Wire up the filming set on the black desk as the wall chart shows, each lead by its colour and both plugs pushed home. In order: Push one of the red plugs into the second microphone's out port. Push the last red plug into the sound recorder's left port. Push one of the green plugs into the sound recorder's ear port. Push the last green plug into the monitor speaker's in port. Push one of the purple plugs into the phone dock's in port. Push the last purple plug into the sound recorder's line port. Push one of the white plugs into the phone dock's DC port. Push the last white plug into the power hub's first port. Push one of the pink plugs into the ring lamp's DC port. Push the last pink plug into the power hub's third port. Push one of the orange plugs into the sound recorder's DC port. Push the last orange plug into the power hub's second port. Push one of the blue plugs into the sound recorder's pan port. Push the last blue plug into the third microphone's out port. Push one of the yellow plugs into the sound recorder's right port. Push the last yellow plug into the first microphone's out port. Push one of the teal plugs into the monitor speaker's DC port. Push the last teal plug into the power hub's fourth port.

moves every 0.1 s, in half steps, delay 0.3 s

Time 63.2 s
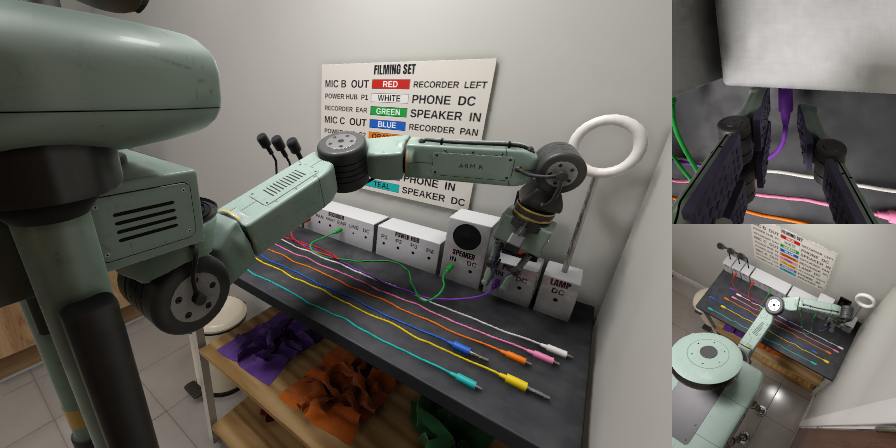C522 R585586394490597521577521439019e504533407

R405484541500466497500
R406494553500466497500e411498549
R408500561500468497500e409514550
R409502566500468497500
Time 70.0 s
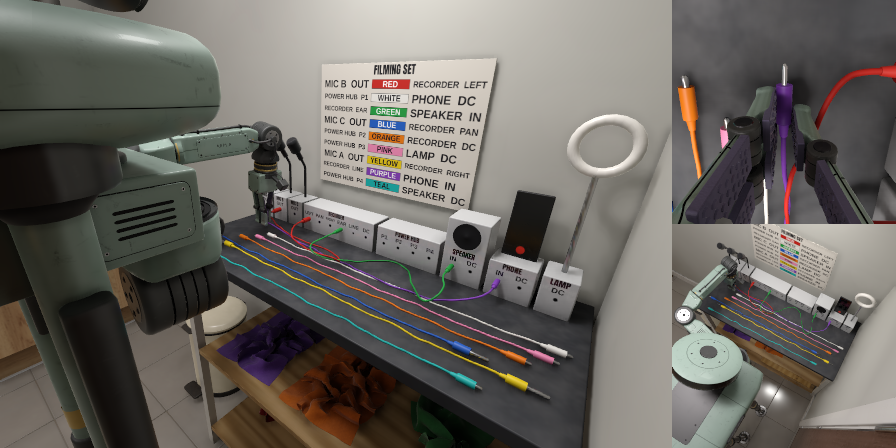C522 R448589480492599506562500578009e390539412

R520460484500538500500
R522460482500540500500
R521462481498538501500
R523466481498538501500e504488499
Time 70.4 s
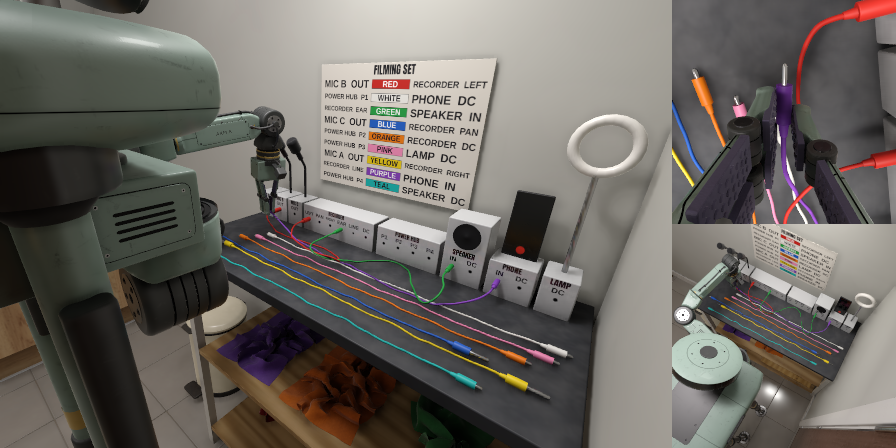C522 R451581477494599509579500561009e390535411

R526472479500538500500e506490501
R534482475500540500500e504496502
R540496470499538498500e505504506
R548510467499538498500e509508511
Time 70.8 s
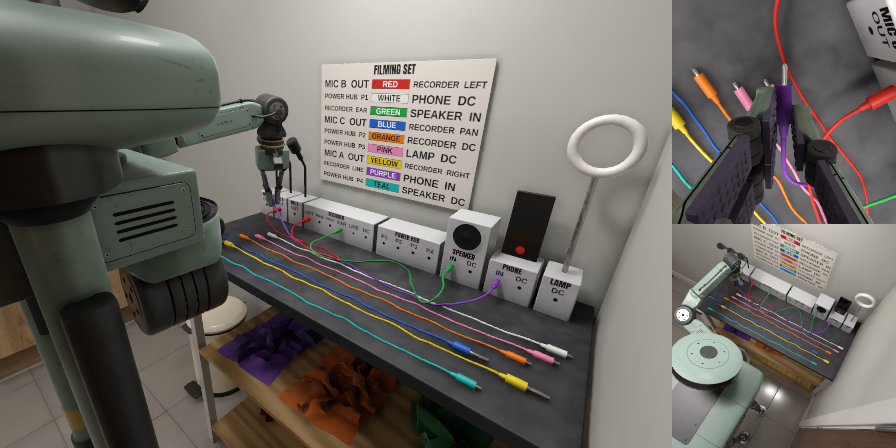C522 R457572473496599510594500533009e391533411

R552518463500538500500
R555524460500540500500
R555524460499538498500
R555526460499538498500
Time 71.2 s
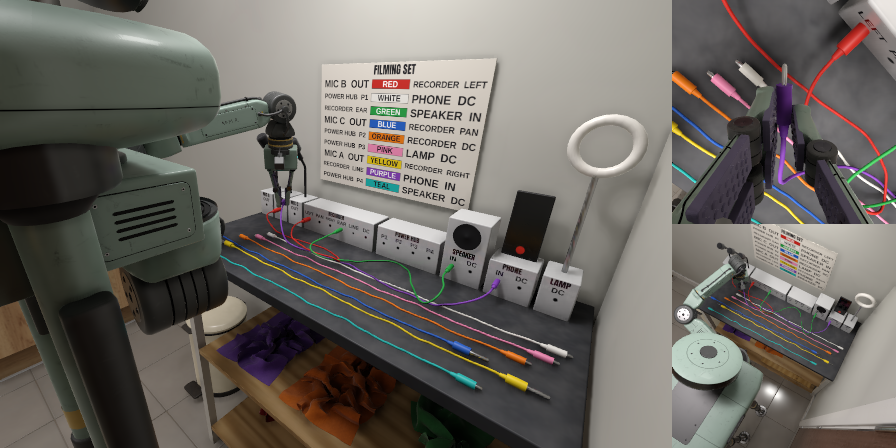C522 R465572466499599510600500506009e392533412

R557526462500538500500e521512519
R558526461500540500500e524510520
R559524458499538498500e525512521
R560528459499538498500
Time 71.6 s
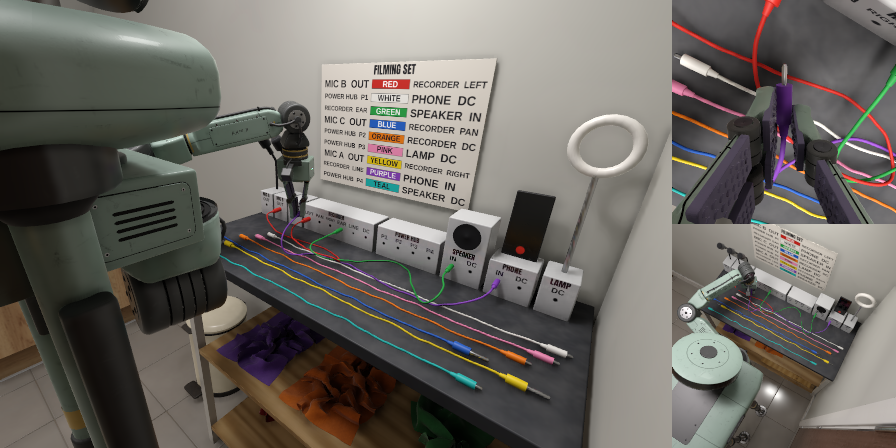C522 R477577458502599510597500478009e395537416

R567532459500538500500
R571534463500530500500
R565528473500520500500e547508526
R549520481499512498500e535504518
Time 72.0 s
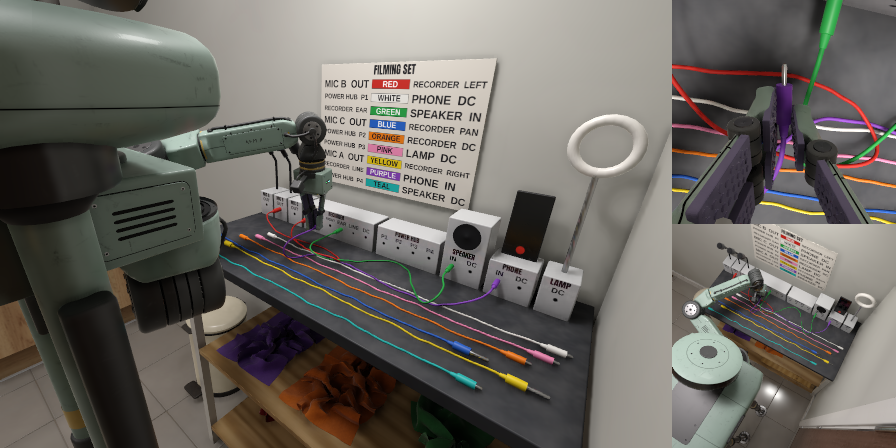C522 R490583450505599509587500451009e400540420

R527512491
R510504497499502498500
R504502499
hold
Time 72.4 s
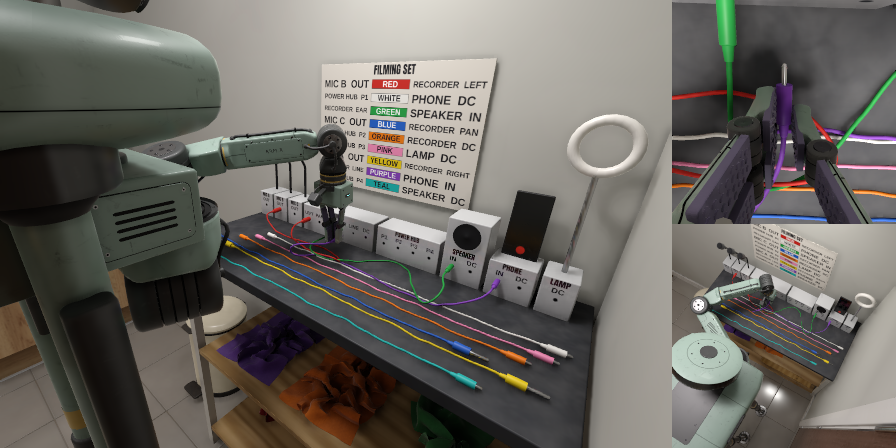C522 R502588444506600508580500440009e410542426

hold
hold
hold
R509500514
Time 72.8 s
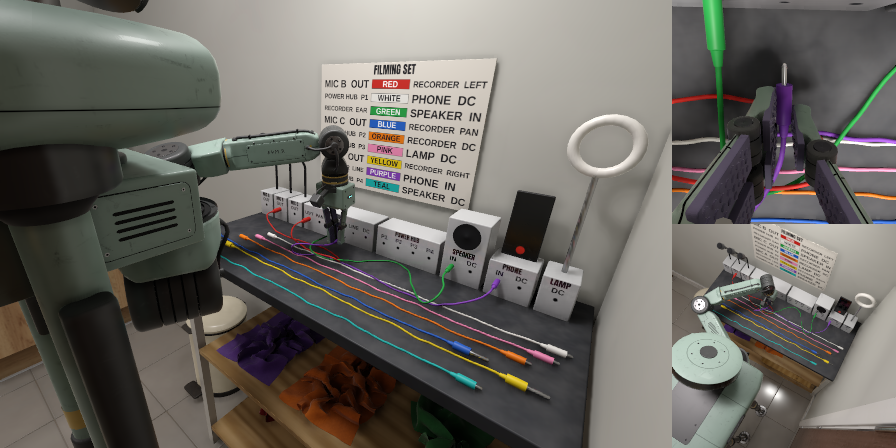C522 R503589444506600507580500439009e411543427

R519500526
R522500531
R521500526503502500500
R516500520
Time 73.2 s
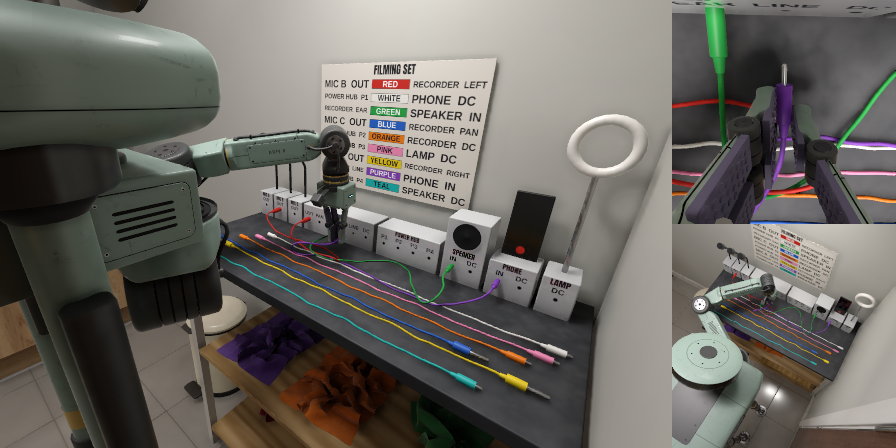C522 R504589446506600507580499439009e411543427

R511500514
R510500515
R513500516e513494503
R515500519
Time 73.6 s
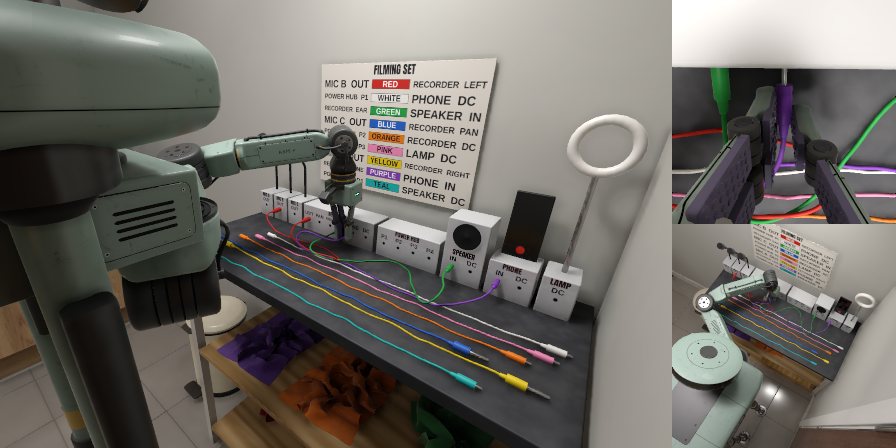C522 R508589451506599508579500439009e416543429

R515500519
R513500516
R508500509
R501500502
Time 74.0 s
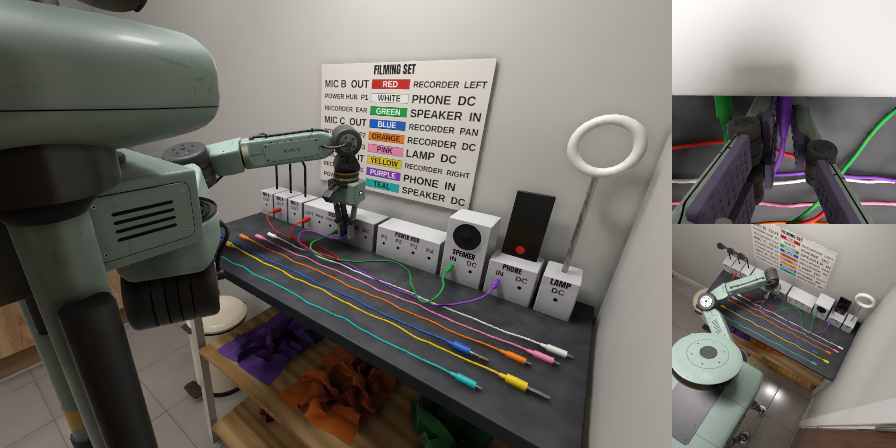C522 R509589453505600507579500439009e419543430

R497500497
R496500495
hold
hold
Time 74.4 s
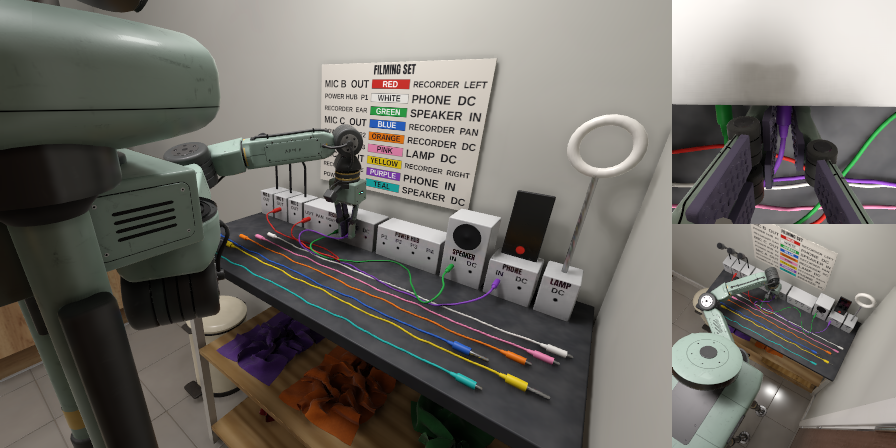C522 R510589454505600507579500439009e420543430

R497498497498500501510
hold
hold
hold
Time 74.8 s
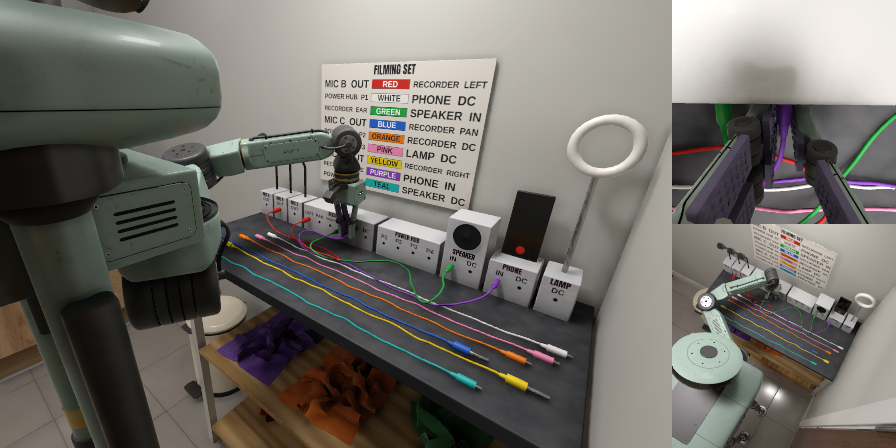C522 R510589454507599509579500439009e419543430

hold
hold
R497492497
R494478489
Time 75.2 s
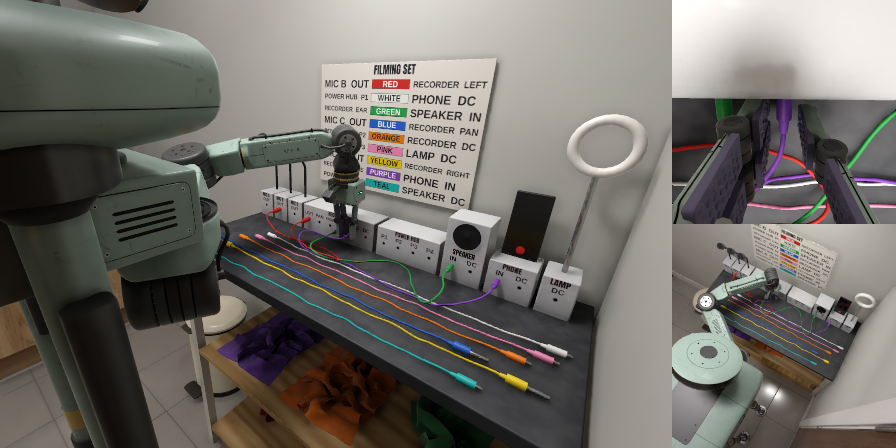C522 R510589454506599508579500439019e419543430

R499464467500508500500
R511458437500520500500e502474493
R531462418500532500500
R546474414500536500500
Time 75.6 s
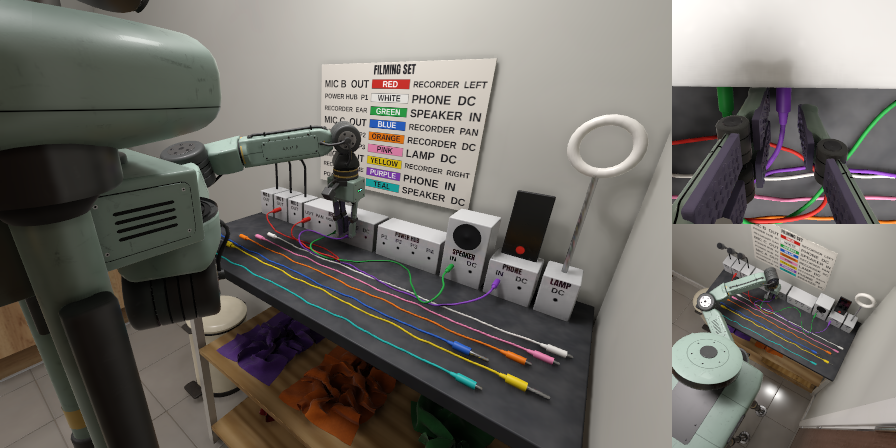C522 R509586452506599508579500439019e418542429

R558486419499538498500e553492511
R568496425498538501500e563494514
R573500428498538501500e573496513
R577502427499538498500e578500511
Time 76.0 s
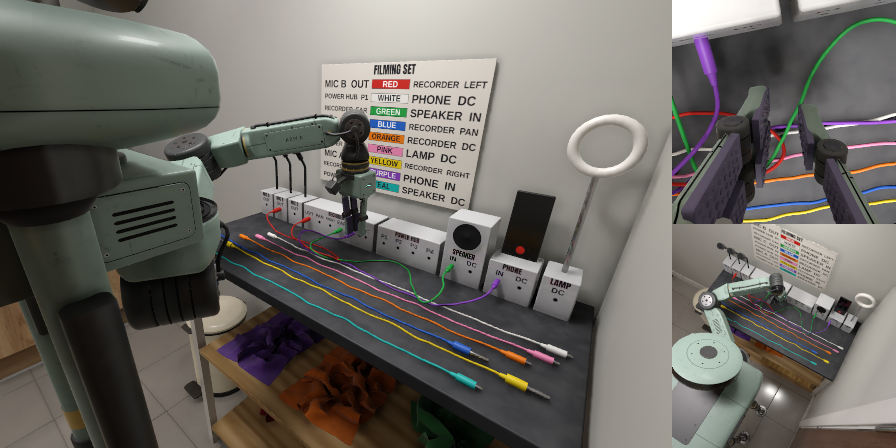C522 R515579438508599507566500424019e422538429

R577502430499538498500e579502508
R576502428499538498500e583502505
R574504430500536500500e584498499
R574504430500536500500e586500495
